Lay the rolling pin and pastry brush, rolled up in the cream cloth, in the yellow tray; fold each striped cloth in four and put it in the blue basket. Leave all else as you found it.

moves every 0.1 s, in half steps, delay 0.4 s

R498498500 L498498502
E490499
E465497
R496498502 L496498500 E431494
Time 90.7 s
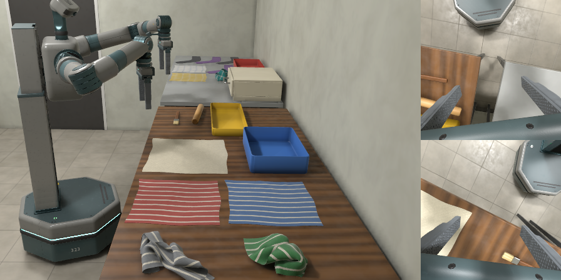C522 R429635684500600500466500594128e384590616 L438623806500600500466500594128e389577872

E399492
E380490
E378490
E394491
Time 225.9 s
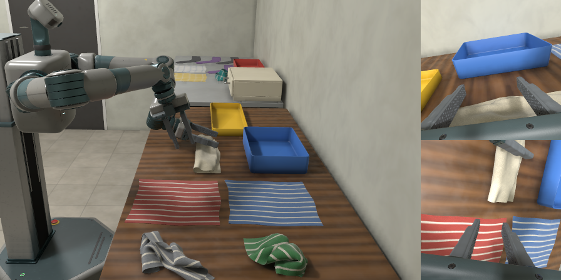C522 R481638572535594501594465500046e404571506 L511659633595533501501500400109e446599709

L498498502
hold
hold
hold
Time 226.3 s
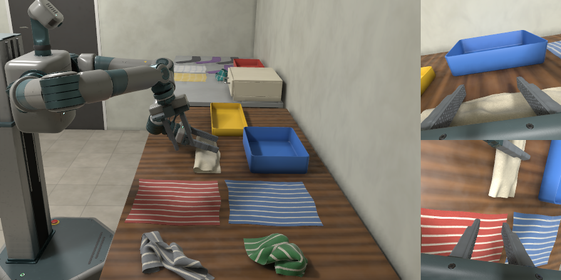C522 R481638570535594500594465500046e403572505 L511661632595533501501500400109e446600707

R499498506
hold
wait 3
L498504502
L498510502e501500494
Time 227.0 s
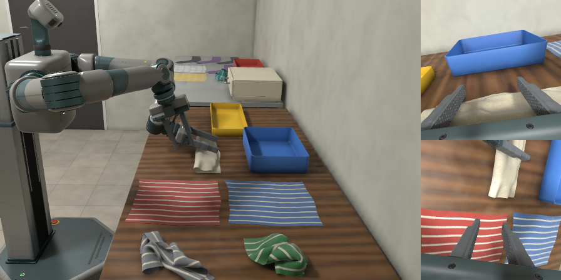C522 R481638571535594500594465500046e403572505 L511661632595533501501500400109e446600707

L498516502e499504492
L498514502e500500488
hold
L498504502
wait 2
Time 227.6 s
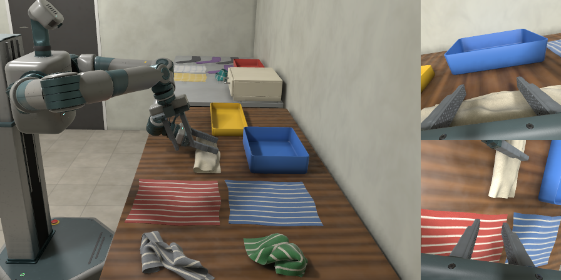C522 R481639571534594500594466500046e403572505 L511663632595533500500500400109e446600706

hold
L498498502
L498502502
L498506502
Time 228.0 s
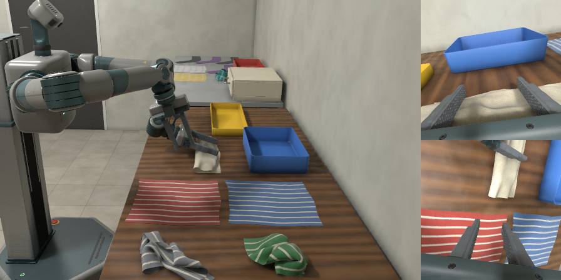C522 R481638571535594500594465500046e403572505 L511664632595533501501500400109e446600705

L498506502
L498506502
L498508502
hold
L496510501
hold
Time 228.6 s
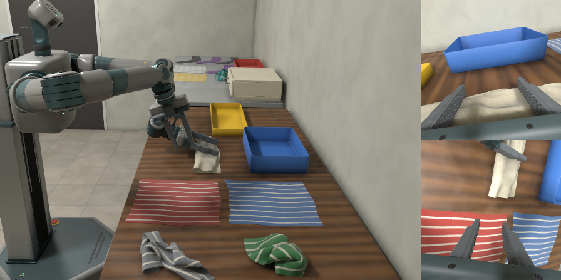C522 R481638571535594500594465500046e403572505 L511665632595533501501500400109e446601705

L489508502
L486508502
L480508501
L480508501
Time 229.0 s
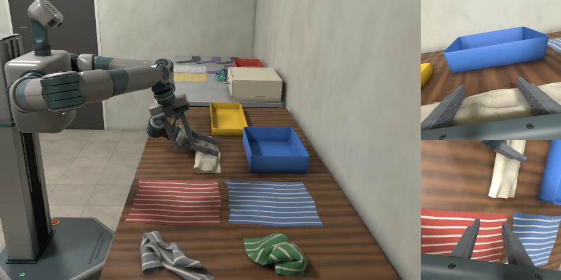C522 R481638571535594500594465500046e403572505 L512665632594533501501501400109e446601705

L478508500
L478508500
L478508500
L477508502
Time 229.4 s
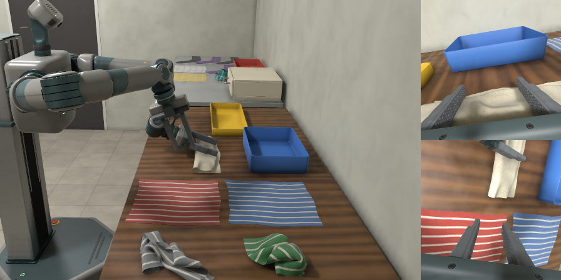C522 R481638571535594500594465500046e403572505 L510664632594533501501501400109e446601705

L478510500
L478508500
L476510500
L476510500
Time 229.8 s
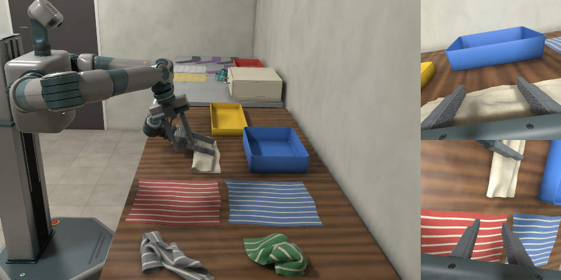C522 R481638571535594500594465500046e403572505 L507664632594533501500501400109e446601706

L478508500
R500498502 L478510500
L476510500
L476510500
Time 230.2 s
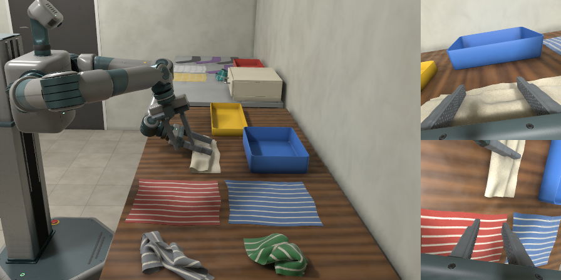C522 R481638571535594500594465500046e403572505 L504664632594533501501500400109e446601706

L476508500
L476510500
L476510500
L476510500
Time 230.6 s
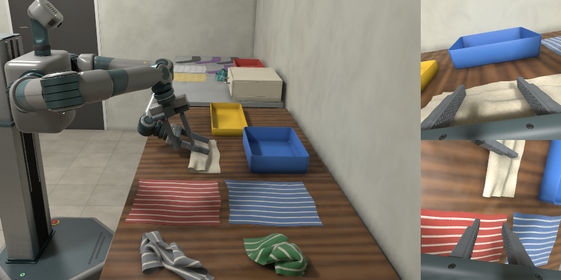C522 R481638571535594500594465500046e403572505 L501663632595532501501501400109e446601705

L476510500
L476508500
L476510500
L476510500
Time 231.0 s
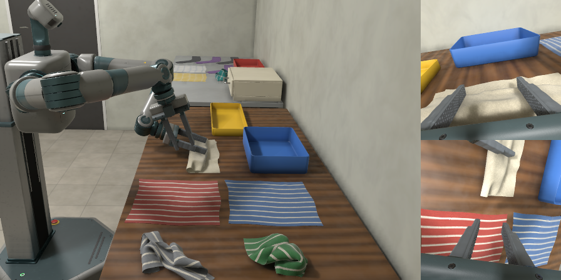C522 R481638571535594500594465500046e404572505 L499663632595532501501500400109e446601705

L476510500
L476510500
L476510500
L478510500
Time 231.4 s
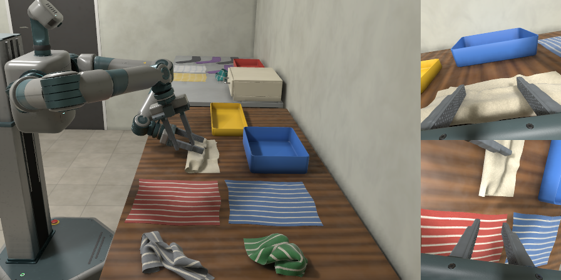C522 R481638571535594500594465500046e404572505 L496662632595532501501501400109e446601705

L478510500
L478510500
L476510500
L476510500
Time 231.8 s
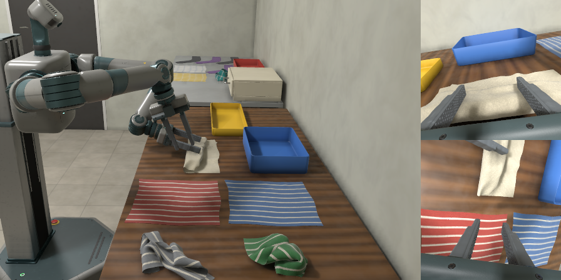C522 R481638571535594500594465500046e404572505 L493662632595532501501500400109e446602705

L476510500
L478510500
L478510500
L478510500
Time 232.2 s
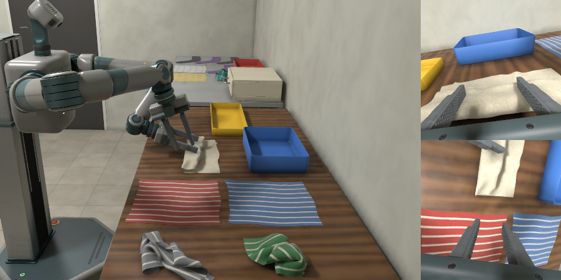C522 R481638571535594500594465500046e404572505 L490661632595531501501501400109e446602704

L478510500
L476510500
L476510500
L478510500
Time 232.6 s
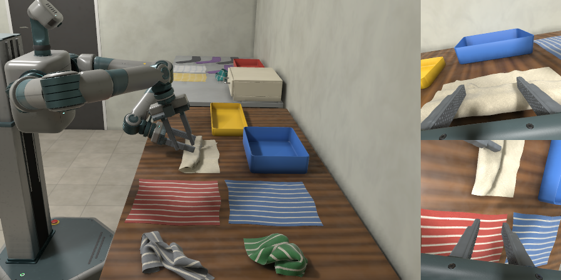C522 R481638571535594500594465500046e404572505 L487661632595531501501500400109e446602704

L484510499
hold
hold
hold
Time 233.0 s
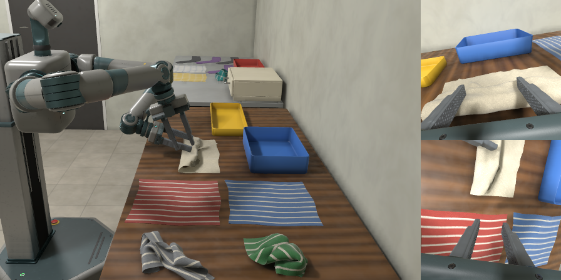C522 R481638571535594500594465500046e404572505 L484660632595531501501500400109e446603703

L500496500e500488500
L502494500499502506500e501474504
L518496501e501458504
L534500504497502504500e500452500
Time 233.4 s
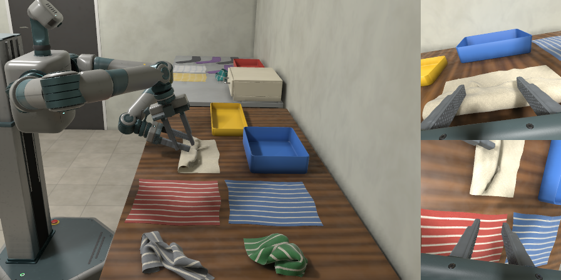C522 R481638571535594500594465500046e404572505 L483660632595531501501500400109e446603702

L546504504e499452494
L550510504e499464494
L552516503500500502500
L548520504
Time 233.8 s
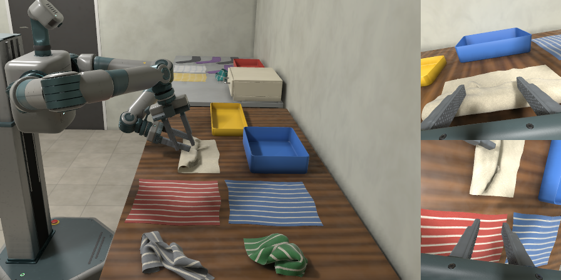C522 R481639571534594500594466500046e403572505 L484660631594533500500500400109e446598702

L536526504
L520526503
L508518503
hold
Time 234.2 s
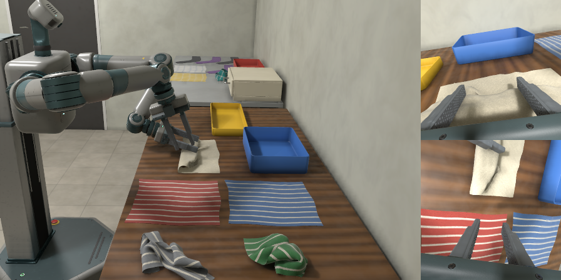C522 R481638571535594500594465500046e403571505 L493662631594534500500500400109e446594702

L498508502
hold
L496508501
hold
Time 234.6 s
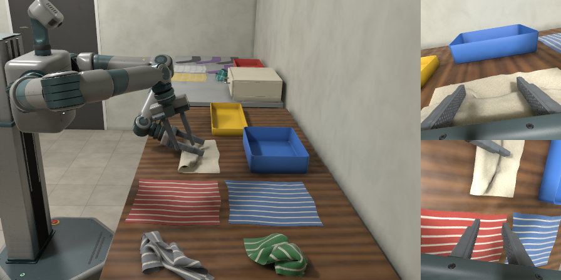C522 R481638571535594500594465500046e403571505 L497665632594534500500500400109e446595702

hold
hold
hold
L496508501
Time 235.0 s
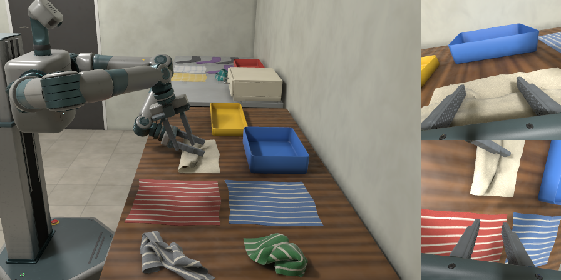C522 R481638571535594500594465500046e404572505 L497665632594535500500500400109e446596702

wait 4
L491508503
L486508502
L482506501
L478506500
L478508500
L475508502
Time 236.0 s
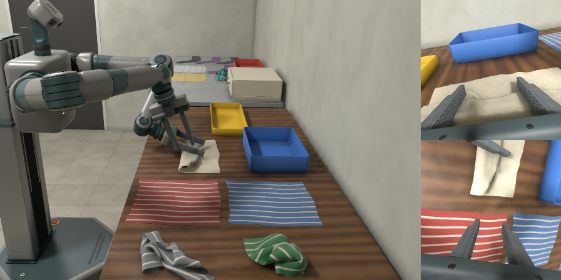C522 R481638571535594500594465500046e404572505 L497665632594535500500500400109e446596702

L475508502
L473508502
L476506500
L476506500
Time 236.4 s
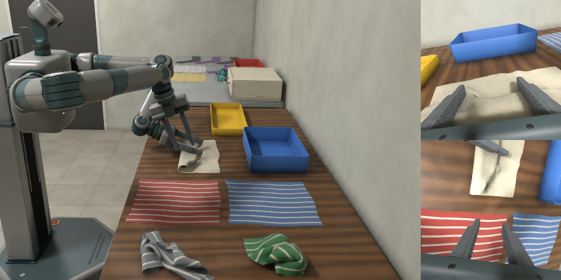C522 R481638571535594500594465500046e404572505 L495665632594534500500500400109e446596702

L476506500
L476506500
L476506500
L476506500
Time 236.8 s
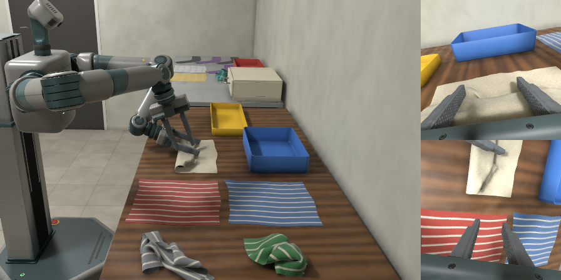C522 R481638571535594500594465500046e404572505 L492665632594534500500500400109e446596702

L476504500
L475504502
L475506502
L477504502
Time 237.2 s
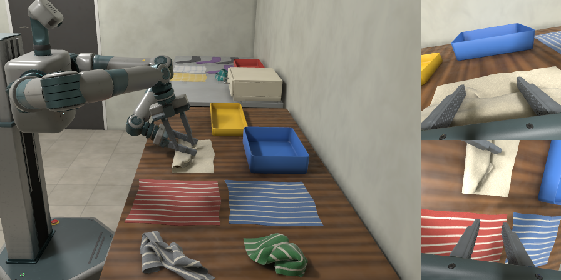C522 R481638571535594500594465500046e404572505 L489665632594534500500500400109e446597701

L476504500
L476506500
L476506500
L478504500
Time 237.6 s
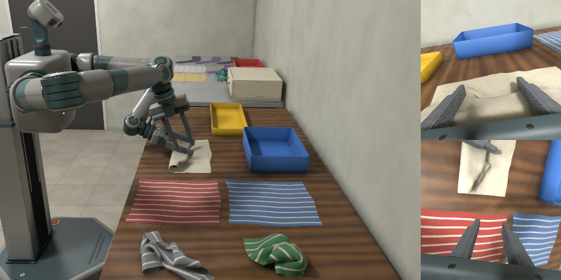C522 R481638571535594500594465500046e403572505 L486665632594534500500500400109e446597701

L478504500
L476506500
L476506500
L476506500
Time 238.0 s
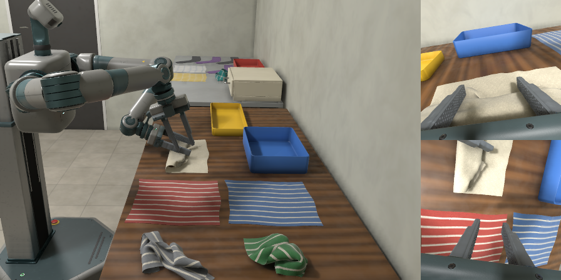C522 R481638571535594500594465500046e403572505 L483665632594534500500500400109e446598700

L475504502
L475504502
L476506500
L476506500
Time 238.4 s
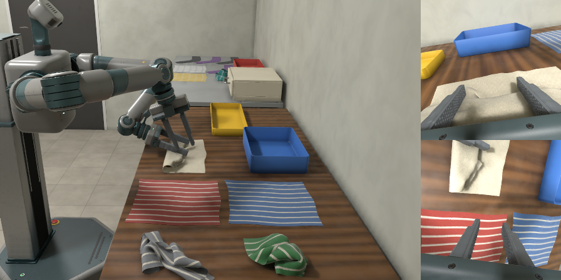C522 R481638571535594500594465500046e404572505 L480665632594534500500500400109e446599699

L476504500
L478504500
L478504500
L477504502
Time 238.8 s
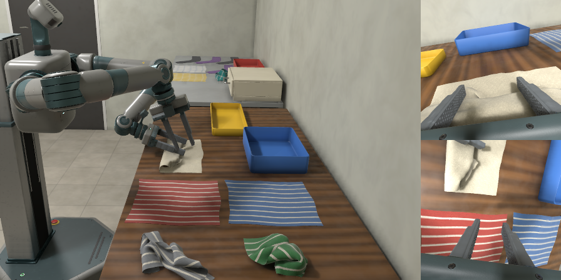C522 R481638571535594500594465500046e404572505 L477665632594534500500500400109e445600698

L475504502
L475504502
L478506500
L478506500
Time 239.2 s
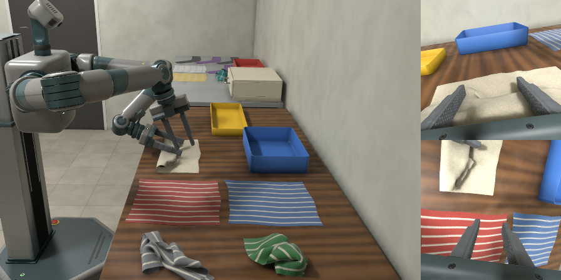C522 R481638571535594500594465500046e404572505 L474665631594534500500500400109e445601697

L480506501
hold
hold
hold
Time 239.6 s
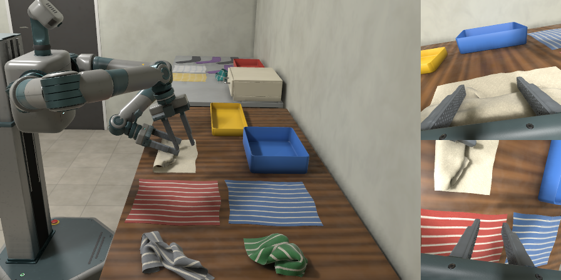C522 R481638571535594500594465500046e404572505 L471665631594534500500500400109e445602696

hold
L498492502500500502500e500490500
L498486502499500504500e501470496
L506476503499500508500e500442500
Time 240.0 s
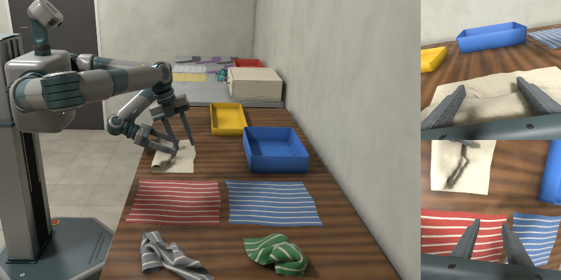C522 R481638571535594500594465500046e404572505 L470665631594534500500500400109e445602696

L514470502500500514500e497424504
L526476502499498520500e498414514
L536490504500498526500e499432532
L542500505499498530500e499452544
L542510505499500532500e500474551
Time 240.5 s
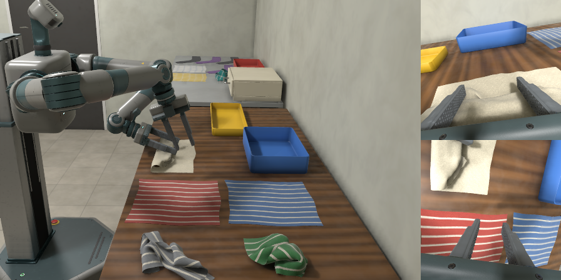C522 R481638571535594500594465500046e404571505 L470663631593537500500500400109e445595696

L536520504497500528500e501490545
L528528503498502522500
L518534503500502514500
L510532502
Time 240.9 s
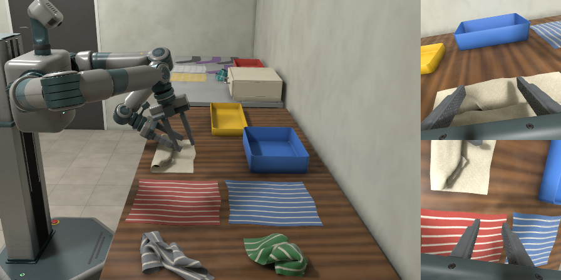C522 R481638571535594500594465500046e403572505 L476661632586550501501500400109e445585701

L504520501499500504500
hold
L498502502
hold
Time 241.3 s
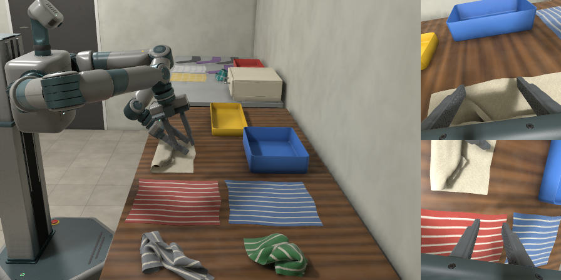C522 R481638571535594500594465500046e403572505 L481666632580561500500500400109e445586705

hold
hold
hold
L498500502
L498502502
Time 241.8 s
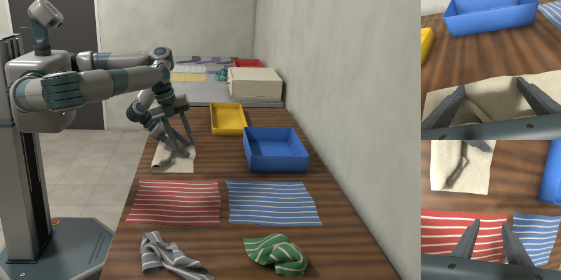C522 R481638571535594500594465500046e403572505 L482668632579562500500500400109e445588705

L500504502
hold
L498506502
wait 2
L500506502
L502506502
L506506503
L510506502
L514506502
L518506503
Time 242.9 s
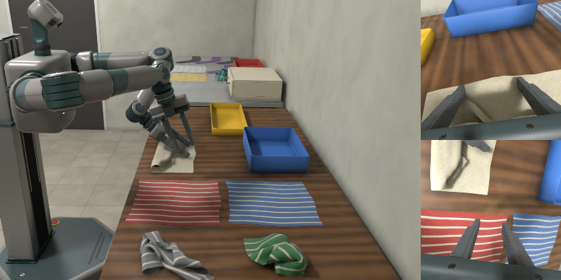C522 R481638571535594500594465500046e404572505 L482668632579561500500500400109e445588705

L522506504
L524506502
L524506502
L524506502
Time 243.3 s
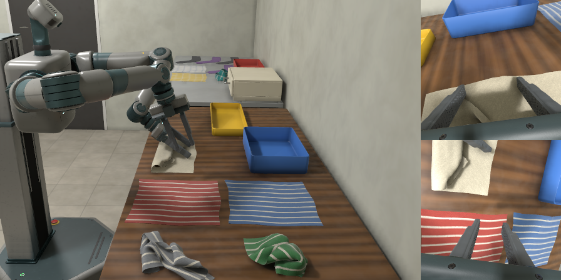C522 R481638571535594500594465500046e404572505 L483668632579561500500500400109e445588706

L526506504
L526506504
L526506504
L526506504
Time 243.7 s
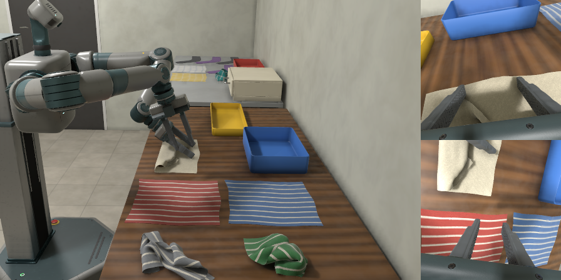C522 R481638571535594500594465500046e404572505 L487668632579561500501500400109e445588706

L526506502
L526506502
L526506504
L526506504
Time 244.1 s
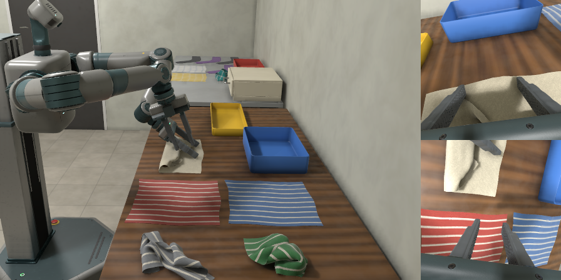C522 R481638571535594500594465500046e404572505 L491668632579561500500500400109e445589707

L526506504
L526506504
L526506504
L526506504
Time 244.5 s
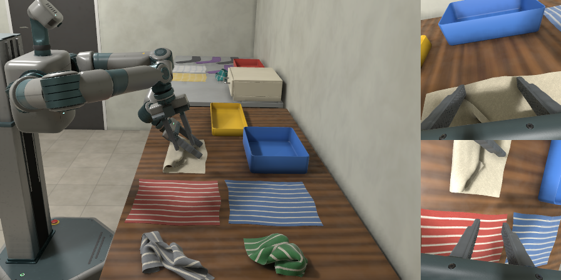C522 R481638571535594500594465500046e404572505 L495668632579561500500500400109e446589708

L526506502
L524506502
L526506504
L524506504
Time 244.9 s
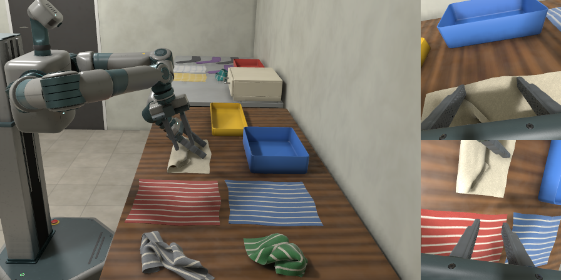C522 R481638571535594500594465500046e404572505 L499668632579561500500500400109e446590708

L526506504
L526506504
L526506502
L526506502
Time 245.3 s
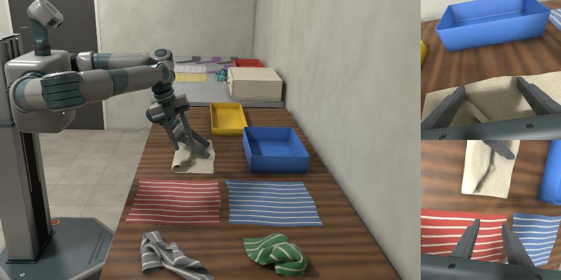C522 R481638571535594500594465500046e404572505 L503668632579561500500500400109e446590708

L524506502
L524508504
L524508504
L522506504
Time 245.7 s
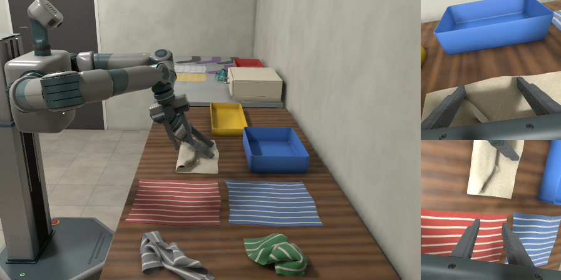C522 R481638571535594500594465500046e404572505 L507668632579561500500500400109e446591708

L520506503
L516508503
L512506502
hold
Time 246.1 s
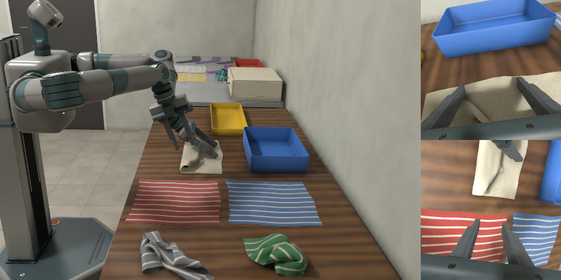C522 R481638571535594500594465500046e403572505 L511668632579561500500500400109e446591708

hold
hold
hold
L498490502500500498492
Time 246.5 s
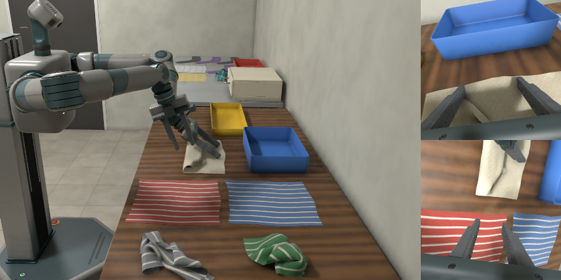C522 R481638571535594500594465500046e403572505 L513668632579561500501500400109e446592708

L497480504499500496500
L488464508500500490500
L478454512499500484500
L462456520500500478500
L451468524500500474500
L446478529501500472500e500504512
